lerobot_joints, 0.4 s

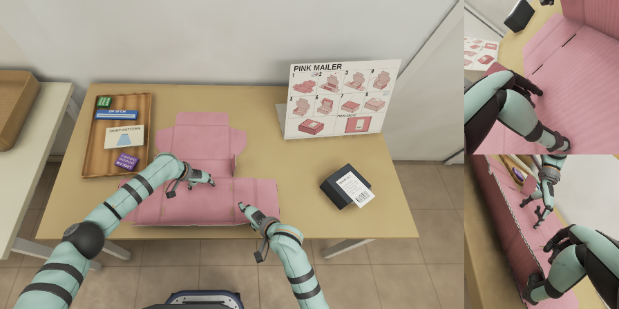R joints 3 24 -12 121 54 -72 9, 418 -167 54, 20 14 -97, 80 55 24, 25, tips 13 13 91, 14 66 91, 5 36 62. L joints 59 15 -49 51 98 -65 -35, 545 -15 13, 1 -3 -100, -17 99 -3, 52, tips 12 7 103, 13 -78 106, 5 -36 62. Torso joints 282. Base. Camera 178 -86 897, 49 -4 -87, -1 -100 4
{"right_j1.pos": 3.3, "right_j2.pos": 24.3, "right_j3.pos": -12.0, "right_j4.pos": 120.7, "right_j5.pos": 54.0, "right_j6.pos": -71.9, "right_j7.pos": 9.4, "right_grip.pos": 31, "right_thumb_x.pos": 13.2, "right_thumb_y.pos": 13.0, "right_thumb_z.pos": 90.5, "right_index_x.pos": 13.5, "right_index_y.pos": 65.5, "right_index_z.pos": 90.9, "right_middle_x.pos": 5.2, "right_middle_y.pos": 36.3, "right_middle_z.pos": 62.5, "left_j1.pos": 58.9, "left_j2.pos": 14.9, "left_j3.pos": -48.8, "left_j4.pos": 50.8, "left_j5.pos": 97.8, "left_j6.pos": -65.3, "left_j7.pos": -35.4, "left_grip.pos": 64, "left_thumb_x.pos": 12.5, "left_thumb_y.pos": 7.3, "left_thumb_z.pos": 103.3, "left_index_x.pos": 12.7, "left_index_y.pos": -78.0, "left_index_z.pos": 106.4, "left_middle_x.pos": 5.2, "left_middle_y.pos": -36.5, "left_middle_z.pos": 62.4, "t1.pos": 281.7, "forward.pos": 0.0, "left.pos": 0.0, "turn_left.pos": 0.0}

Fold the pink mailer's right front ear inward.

{"right_j1.pos": 16.6, "right_j2.pos": 29.8, "right_j3.pos": -16.0, "right_j4.pos": 109.1, "right_j5.pos": 72.5, "right_j6.pos": -72.0, "right_j7.pos": -3.1, "right_grip.pos": 31, "right_thumb_x.pos": 12.4, "right_thumb_y.pos": 13.2, "right_thumb_z.pos": 90.5, "right_index_x.pos": 13.2, "right_index_y.pos": 64.6, "right_index_z.pos": 91.3, "right_middle_x.pos": 5.2, "right_middle_y.pos": 36.3, "right_middle_z.pos": 62.6, "left_j1.pos": 58.3, "left_j2.pos": 14.1, "left_j3.pos": -48.5, "left_j4.pos": 49.1, "left_j5.pos": 97.7, "left_j6.pos": -64.2, "left_j7.pos": -37.1, "left_grip.pos": 46, "left_thumb_x.pos": 16.7, "left_thumb_y.pos": 2.6, "left_thumb_z.pos": 103.6, "left_index_x.pos": 12.7, "left_index_y.pos": -71.0, "left_index_z.pos": 107.4, "left_middle_x.pos": 5.2, "left_middle_y.pos": -36.6, "left_middle_z.pos": 62.1, "t1.pos": 281.2, "forward.pos": 0.0, "left.pos": -0.1, "turn_left.pos": 0.0}
